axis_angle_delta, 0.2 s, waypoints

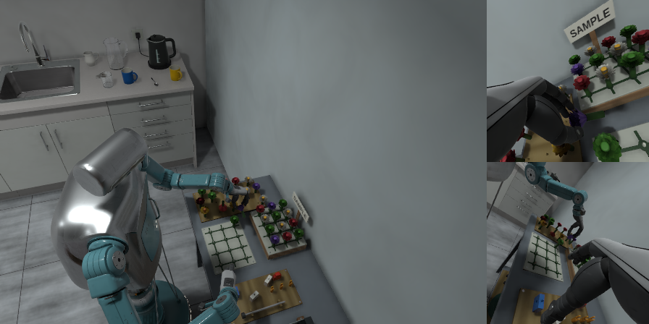R 412 -185 193, 5 25 -97, 19 95 26, 96, tips 15 -12 123, 21 106 124, 4 106 125. L 508 250 122, 10 -15 -98, -87 -49 -1, 30, tips 15 -21 124, 21 -69 125, 5 -64 125. Base. Camera 343 -749 1424, 11 70 -70, 99 -9 6

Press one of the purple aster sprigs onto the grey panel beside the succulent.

right position: 0.0 0.0 0.0; thumb: 0.0 0.0 0.0; index: 0.0 0.0 0.0
left position: -0.9 -0.6 0.7; rotation: 0.71 -0.05 -0.71 9.2; gripper: 1.5; thumb: 0.0 -0.4 -0.1; index: 0.0 0.2 0.0; middle: 0.0 0.1 -0.1
base: 0.0 0.0 0.0
